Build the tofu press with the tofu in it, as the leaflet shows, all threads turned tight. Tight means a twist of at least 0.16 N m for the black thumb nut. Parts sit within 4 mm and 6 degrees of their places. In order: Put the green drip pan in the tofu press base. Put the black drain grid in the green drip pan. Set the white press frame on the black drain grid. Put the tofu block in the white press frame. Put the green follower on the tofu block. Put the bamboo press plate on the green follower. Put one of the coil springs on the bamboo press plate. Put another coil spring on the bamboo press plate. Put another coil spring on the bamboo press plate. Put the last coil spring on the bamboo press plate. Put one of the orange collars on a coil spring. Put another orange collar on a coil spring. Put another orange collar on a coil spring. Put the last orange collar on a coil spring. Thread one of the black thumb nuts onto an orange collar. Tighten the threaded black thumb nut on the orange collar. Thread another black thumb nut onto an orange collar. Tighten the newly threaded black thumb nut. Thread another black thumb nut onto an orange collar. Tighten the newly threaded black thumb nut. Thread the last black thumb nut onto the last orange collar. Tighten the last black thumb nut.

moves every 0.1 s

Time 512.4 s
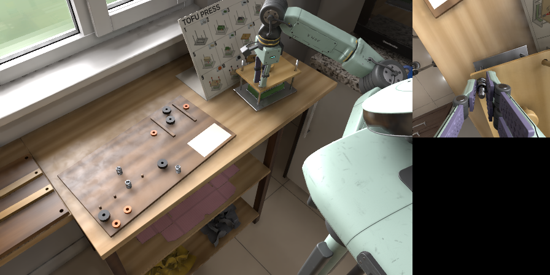C549 R550685473500600500473500596014e627656437

R500500500500500500511
hold
hold
hold
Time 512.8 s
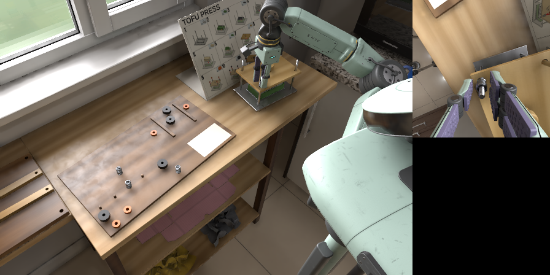C549 R550685473500600500473500596025e627656437

R500496500
R500489500
R499478499
R497468497
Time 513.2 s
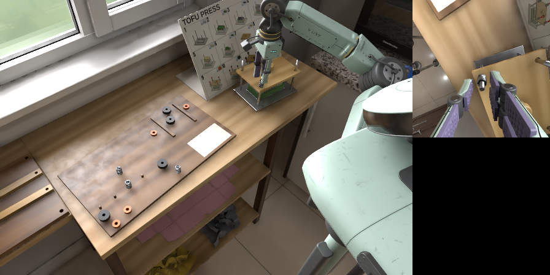C549 R550680473500600500473500596025e626654437

R489469489
R477479476
R469494468500501499500
R466506464500502500500
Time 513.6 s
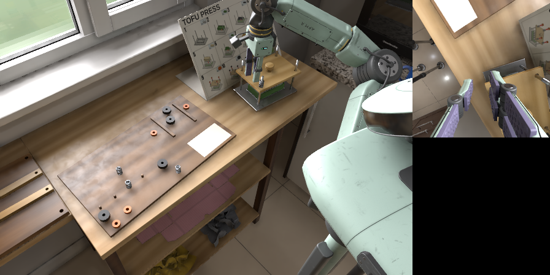C549 R540672461500600500474500597025e619647436

R466513465500502500500
R466515465499502500500
R466515464499502500500
R467515465500502501500
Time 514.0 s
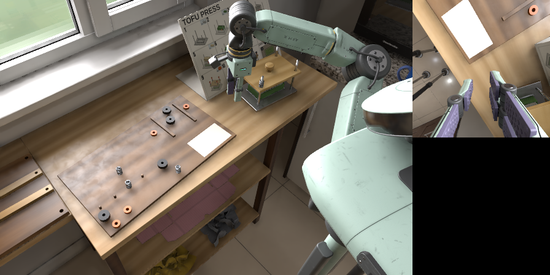C549 R525678445501600500477500597025e612644438

R466515465500503501500e475501509
R467514466e470507512
R465515465499502501500e468504509
R466515465499502501500e465506509
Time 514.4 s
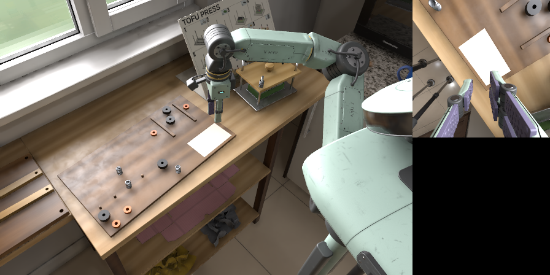C549 R510685430500600500481500598025e599645442

R467515465500502500500e461510510
R467516465500502500500e461506505
R467515465500502501500e459508503
R466514465500503501500e456512503
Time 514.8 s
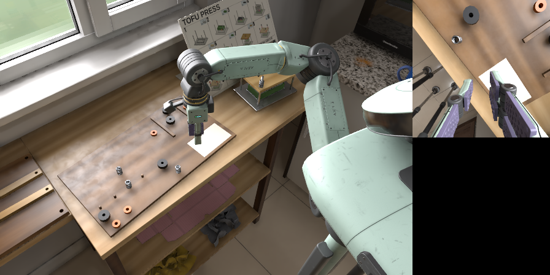C549 R497691416501600500484500599025e580648444

R467514467e459507499
R470514468
R477515475500501501500
R486517485
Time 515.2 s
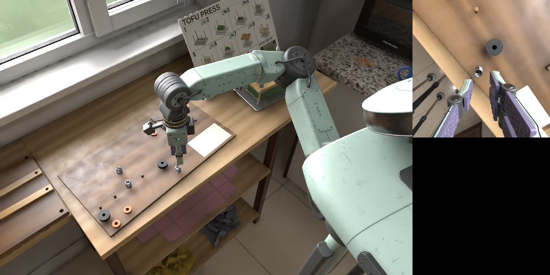C549 R484698401500600501486500599025e564650442

R494513494
R498506499
hold
hold
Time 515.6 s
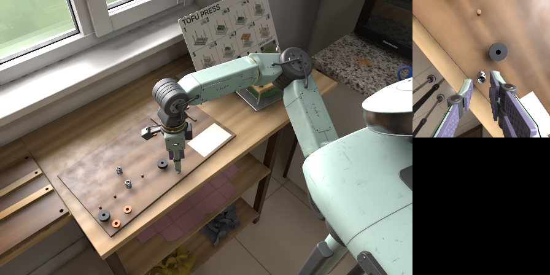C549 R483701401500600500486500599025e562651442

R500500500
R500503500
R500507500
R500511500
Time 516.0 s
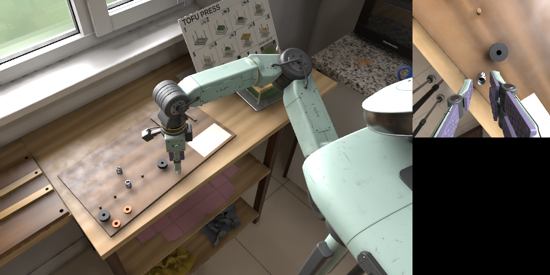C549 R483703401500600500486500599025e562652443

R500515500
R500515500
R500511501
R500507500
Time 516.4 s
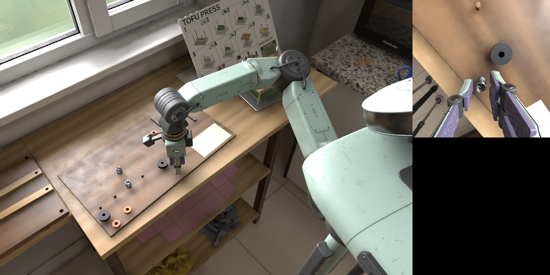C549 R483708401500600500486500599025e562654444

hold
hold
R500500500500500500485
hold
hold
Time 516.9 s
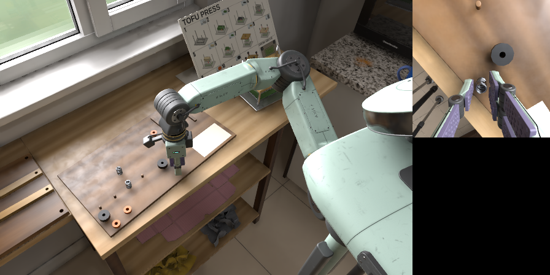C549 R483709401500600500486500599023e562654444

hold
hold
hold
R500500500500500500495
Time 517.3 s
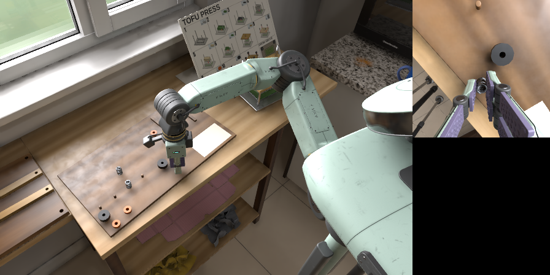C549 R483709401500600500486500599014e562654444

hold
hold
hold
hold
R500491500
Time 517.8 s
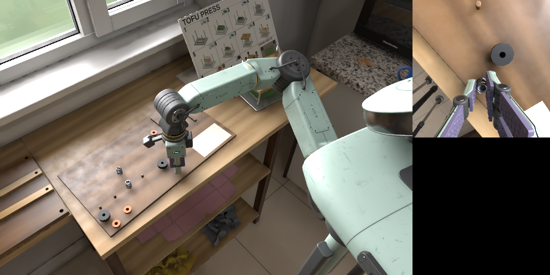C549 R483709401500600500486500599014e562654444

R501482501
R506472505
R512465511
R520466519
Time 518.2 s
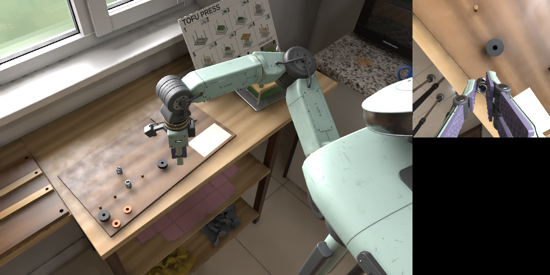C549 R485697403499600500486500599014e566650443

R529471527
R535478532
R537484533
R538487535
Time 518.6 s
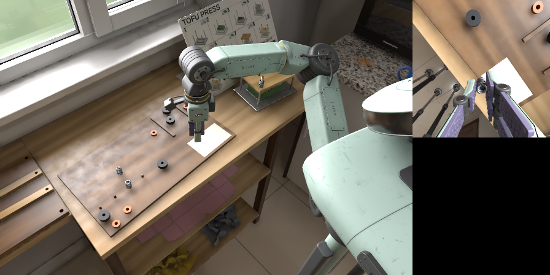C549 R498688414499600500486500599014e583649445

R538488535
R538488535e536510501
R539488536
R539488536e538500493
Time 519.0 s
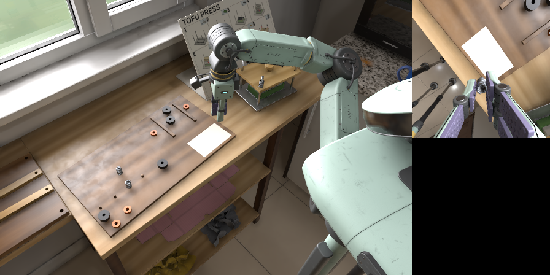C549 R514682430499600500486500599014e600653445

R538488535500500499500e538492488
R538487534e532497489
R538487535e531495486
R538488536e530492484
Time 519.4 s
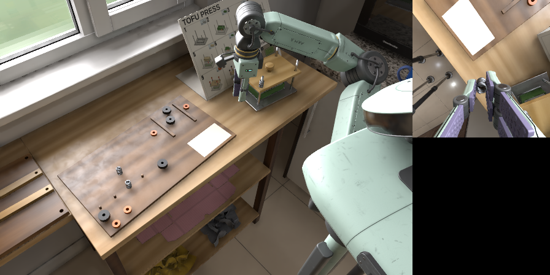C549 R531676445499600500486500599014e616651440

R538488534e524495487
R538488534e520499490
R538488535e518491485
R538487535e515490486
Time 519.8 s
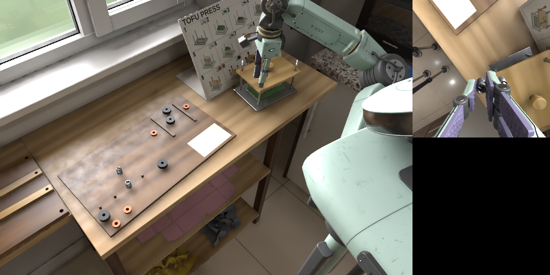C549 R550670463500600499486501599014e626649434

R538487535e511494490
R537488535e508493491
R537488534e505489490
R538487535e502486490
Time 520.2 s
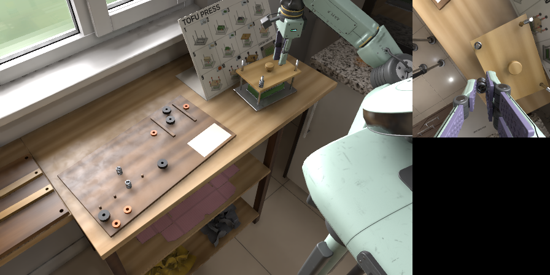C549 R566665479500600499486501599014e630645430

R537489534e498487493
R535496533e498494497
R531503530e499500501
R519512519
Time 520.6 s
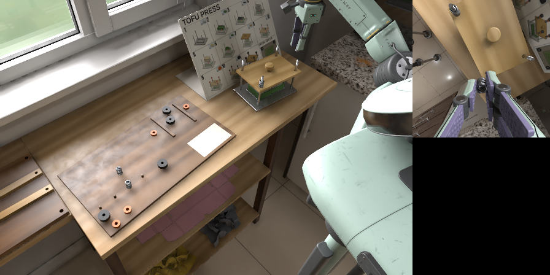C549 R582662493499600499486501599014e629643428

R509517509
R502512503
hold
R499500500
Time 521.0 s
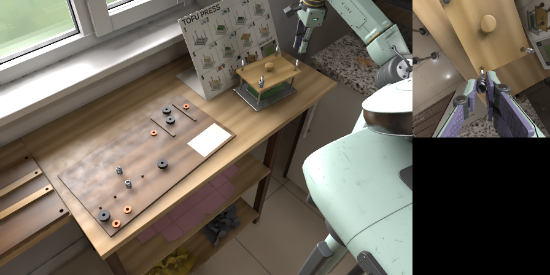C549 R584667495500600500486500599014e631645429

hold
R500501500
R500505500
R500510500
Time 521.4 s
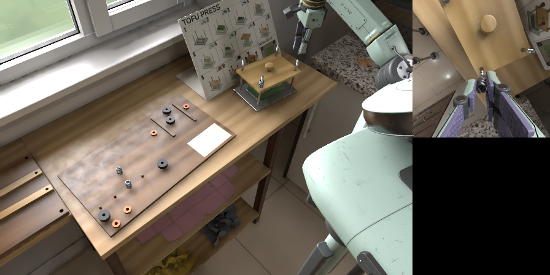C549 R584668495500600500486500599014e631645429

R500515500
R500519500
R500522500
R500523500
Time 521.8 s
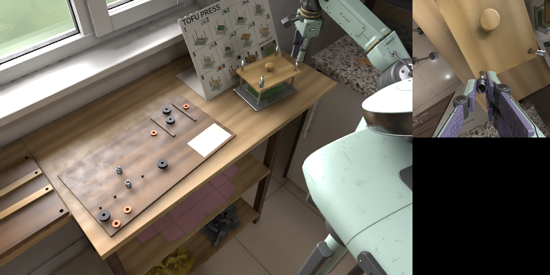C549 R584677495500600500486500599014e635649429

R499521500
R500519500
R500514500
R500510500
